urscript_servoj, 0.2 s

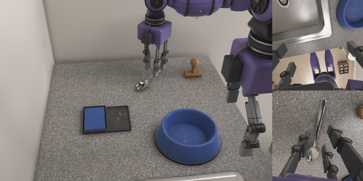R joints -53 119 83 65 107 -89 -56, 569 -565 57, -1 0 -100, -78 62 1, 36. L joints 153 51 -78 96 -57 100 -98, 487 -49 250, 0 0 -100, 0 -100 0, 128. Torso joints 330. Camera 738 345 657, -9 -79 -61, -99 12 0
servoj([-0.9304, 2.0821, 1.4405, 1.1323, 1.8648, -1.5586, -0.9698]) # right
rq_move(183) # right
servoj([2.6680, 0.8913, -1.3641, 1.6732, -0.9914, 1.7426, -1.7178]) # left
rq_move(0) # left
set_torso([0.330])

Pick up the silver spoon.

servoj([-0.8473, 2.0840, 1.3291, 1.1391, 1.8905, -1.5305, -0.9728]) # right
servoj([2.6691, 0.8913, -1.3634, 1.6705, -0.9901, 1.7448, -1.7191]) # left
set_torso([0.329])
